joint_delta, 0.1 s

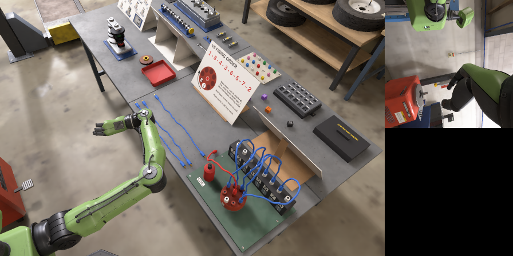R joints -2 96 80 84 44, 446 -385 1113, 61 60 -51, -36 79 50, 16, tips 15 25 124, 16 69 126, 6 44 74, -10 40 66. Torso joints 600. Base. Camera -364 -438 2113, 52 -26 -81, -44 -90 0

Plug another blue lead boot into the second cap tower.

R487468551293484501t500500500i500500500m499499500r500500500 B500500500
